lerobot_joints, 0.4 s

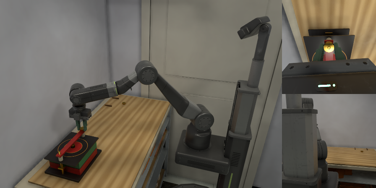R joints -29 54 45 0 81 115, 677 266 166, 0 0 -100, -100 -7 0, 27. Torso joints 447. Base. Camera 23 1191 896, 29 -86 -43, -95 -32 0
{"j1.pos": -28.8, "j2.pos": 54.3, "j3.pos": 45.1, "j4.pos": 0.1, "j5.pos": 80.6, "j6.pos": 114.7, "grip.pos": 25, "t1.pos": 446.9, "forward.pos": 0.0, "left.pos": 0.0, "turn_left.pos": 0.0}

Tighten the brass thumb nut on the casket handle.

{"j1.pos": -28.8, "j2.pos": 54.2, "j3.pos": 45.1, "j4.pos": 0.1, "j5.pos": 80.7, "j6.pos": 154.8, "grip.pos": 39, "t1.pos": 447.0, "forward.pos": 0.0, "left.pos": 0.0, "turn_left.pos": 0.0}
